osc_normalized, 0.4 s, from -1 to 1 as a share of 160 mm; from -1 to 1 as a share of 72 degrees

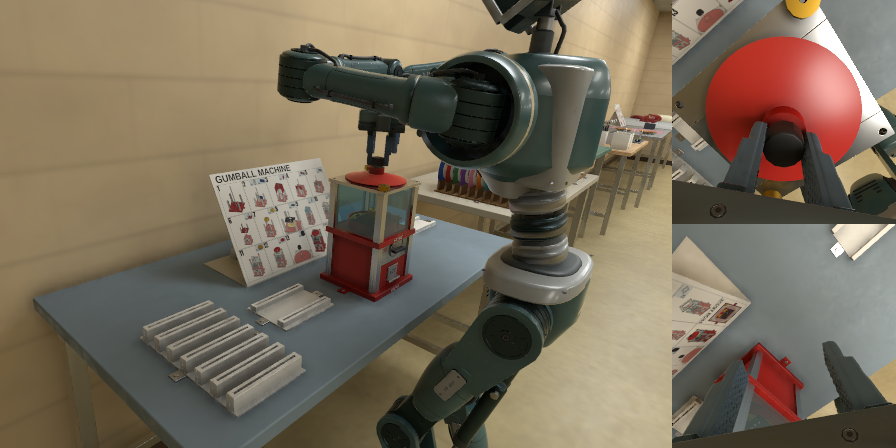R 492 -225 1038, 0 1 -100, -50 -87 -1, 66. L 363 -4 1050, 0 1 -100, -77 -63 -1, 31. Base. Camera -232 909 1255, 58 -74 -33, -77 -63 6

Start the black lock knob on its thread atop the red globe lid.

[0.000, 0.000, 0.000, 0.000, 0.000, 0.000, -0.19, 0.000, 0.000, 0.000, 0.001, 0.005, -0.263, 1.00, 0.000, 0.000, 0.000]
